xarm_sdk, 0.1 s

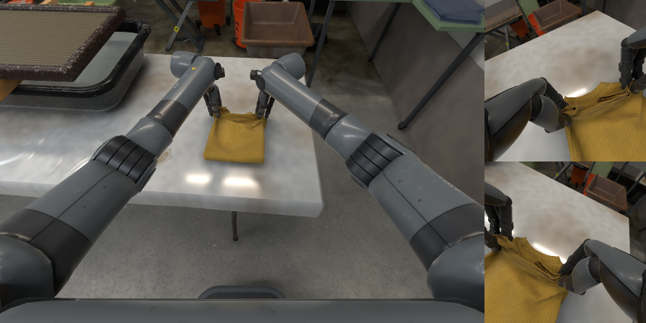R 724 -61 768, -27 27 -92, 96 -3 -29, 0, tips 15 36 124, 24 49 125, 6 53 126, -13 48 121. L 731 86 770, -29 -25 -92, -95 2 30, 0, tips 14 -35 124, 24 -50 125, 6 -52 126, -13 -47 121. Base. Head 0 55. Camera 122 0 1324, 57 0 -82, 0 -100 0
right.set_servo_cartesian([724.1, -61.4, 768.0, -162.5, -14.5, 83.6])
right.set_gripper_position(0)
right.move_thumb(14.7, 36.0, 123.6)
right.move_index(23.7, 49.3, 124.6)
right.move_middle(5.6, 52.6, 126.1)
right.move_ring(-12.6, 47.8, 121.3)
left.set_servo_cartesian([731.4, 86.4, 769.9, 162.0, -14.4, -86.7])
left.set_gripper_position(0)
left.move_thumb(14.0, -34.9, 124.3)
left.move_index(23.7, -49.8, 124.7)
left.move_middle(5.6, -52.4, 126.3)
left.move_ring(-12.6, -47.3, 121.0)
base.move(0.0, 0.0, 0.0)
head.move(0.1, 55.0)

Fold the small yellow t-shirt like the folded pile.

right.set_servo_cartesian([727.0, -61.6, 763.0, -163.4, -14.7, 83.7])
right.move_thumb(23.0, 75.7, 102.5)
right.move_index(21.8, 25.4, 111.9)
right.move_middle(5.6, 37.1, 117.5)
right.move_ring(-13.1, 47.7, 121.4)
left.set_servo_cartesian([734.7, 86.6, 765.6, 163.0, -14.5, -86.9])
left.move_thumb(22.4, -76.4, 102.7)
left.move_index(21.8, -26.0, 113.1)
left.move_middle(5.6, -37.3, 118.2)
left.move_ring(-12.1, -47.3, 121.0)
head.move(0.2, 55.0)
